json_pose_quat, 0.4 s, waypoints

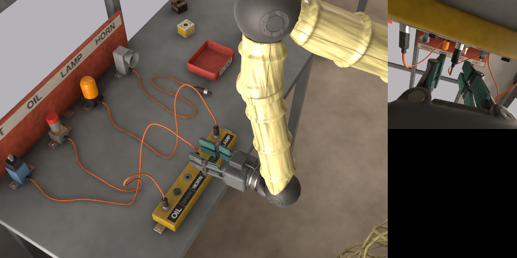R 656 -178 939, 90 -43 -8, 43 90 -1, 40. Camera 561 513 1953, 10 -60 -79, -99 -11 -4
{"arm": {"position": [0.656, -0.178, 0.939], "rotation": [0.660, 0.160, 0.718, -0.151], "gripper": 0.040}}

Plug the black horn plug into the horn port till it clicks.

{"arm": {"position": [0.639, -0.178, 0.974], "rotation": [0.575, 0.167, 0.790, -0.133]}}
